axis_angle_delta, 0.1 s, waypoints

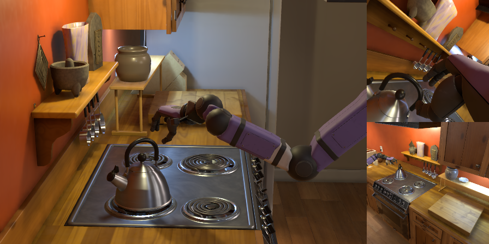R 674 -212 248, 39 -31 -87, 58 -65 49, 40, tips 15 20 122, 24 75 123, 6 75 123, -9 32 78, -18 32 70. Base. Camera 458 1546 809, 8 -96 -28, -100 -8 0

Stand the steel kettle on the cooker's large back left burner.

position: -3.7 1.2 1.1; rotation: -0.31 -0.95 -0.04 5.3; gripper: 4.1; thumb: 0.0 0.0 0.0; index: 0.0 0.1 0.0; middle: 0.0 0.1 0.0; ring: 0.0 0.0 0.0; little: 0.1 0.0 0.0
base: 0.0 0.0 0.0
